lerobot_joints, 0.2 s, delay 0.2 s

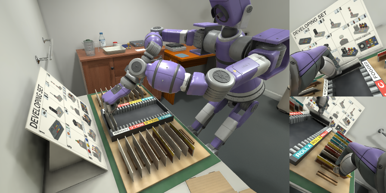R joints 118 65 -96 126 52 -69 69, 499 -209 931, 0 0 -100, 100 1 0, 2, tips 15 35 124, 16 59 125, 7 44 74, -10 40 66. L joints 106 9 -70 59 37 -70 60, 721 6 948, 11 -8 -99, -99 -14 -10, 0, tips 15 -41 124, 17 -52 125, 6 -45 63, -10 -43 55. Torso joints 396. Base. Camera 824 536 1348, -38 -76 -52, -90 44 0
{"right_j1.pos": 118.4, "right_j2.pos": 64.6, "right_j3.pos": -95.9, "right_j4.pos": 125.9, "right_j5.pos": 51.5, "right_j6.pos": -69.0, "right_j7.pos": 69.2, "right_grip.pos": 2, "right_thumb_x.pos": 14.8, "right_thumb_y.pos": 34.6, "right_thumb_z.pos": 124.2, "right_index_x.pos": 15.8, "right_index_y.pos": 59.2, "right_index_z.pos": 125.4, "right_middle_x.pos": 6.5, "right_middle_y.pos": 43.7, "right_middle_z.pos": 74.1, "right_ring_x.pos": -9.9, "right_ring_y.pos": 40.3, "right_ring_z.pos": 65.7, "left_j1.pos": 106.0, "left_j2.pos": 8.8, "left_j3.pos": -69.9, "left_j4.pos": 59.5, "left_j5.pos": 36.9, "left_j6.pos": -69.9, "left_j7.pos": 59.9, "left_grip.pos": 0, "left_thumb_x.pos": 15.3, "left_thumb_y.pos": -40.8, "left_thumb_z.pos": 124.0, "left_index_x.pos": 16.7, "left_index_y.pos": -52.3, "left_index_z.pos": 125.4, "left_middle_x.pos": 6.3, "left_middle_y.pos": -45.0, "left_middle_z.pos": 62.5, "left_ring_x.pos": -9.9, "left_ring_y.pos": -43.1, "left_ring_z.pos": 55.3, "t1.pos": 395.7, "forward.pos": 0.0, "left.pos": 0.0, "turn_left.pos": 0.0}

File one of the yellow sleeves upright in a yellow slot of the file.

{"right_j1.pos": 117.3, "right_j2.pos": 64.4, "right_j3.pos": -96.2, "right_j4.pos": 125.8, "right_j5.pos": 50.0, "right_j6.pos": -68.7, "right_j7.pos": 70.3, "right_grip.pos": 2, "right_thumb_x.pos": 14.9, "right_thumb_y.pos": 34.5, "right_thumb_z.pos": 124.2, "right_index_x.pos": 15.8, "right_index_y.pos": 58.4, "right_index_z.pos": 125.4, "right_middle_x.pos": 6.5, "right_middle_y.pos": 43.9, "right_middle_z.pos": 73.5, "right_ring_x.pos": -9.9, "right_ring_y.pos": 40.3, "right_ring_z.pos": 65.4, "left_j1.pos": 105.6, "left_j2.pos": 6.1, "left_j3.pos": -72.0, "left_j4.pos": 56.5, "left_j5.pos": 34.3, "left_j6.pos": -70.2, "left_j7.pos": 59.6, "left_grip.pos": 1, "left_thumb_x.pos": 17.7, "left_thumb_y.pos": -51.8, "left_thumb_z.pos": 120.0, "left_index_x.pos": 18.5, "left_index_y.pos": -40.4, "left_index_z.pos": 121.0, "left_middle_x.pos": 6.3, "left_middle_y.pos": -44.9, "left_middle_z.pos": 63.2, "left_ring_x.pos": -9.9, "left_ring_y.pos": -43.1, "left_ring_z.pos": 55.2, "t1.pos": 395.7, "forward.pos": 0.0, "left.pos": 0.0, "turn_left.pos": 0.0}
